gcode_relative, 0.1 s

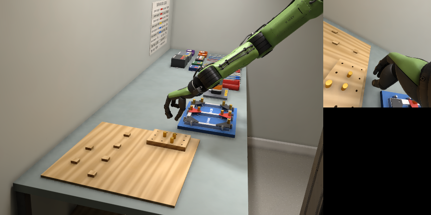R 348 -564 86, 3 -10 -99, 22 -97 10, 15, tips 15 32 124, 23 62 125, 6 62 126, -10 40 66. Base. Camera 1280 227 592, -69 -63 -36, -70 72 7

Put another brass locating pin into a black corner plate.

G91 G1 X16.7 Y6.2 Z-1.4 A1.4 B0.4 C-0.5 S14.7
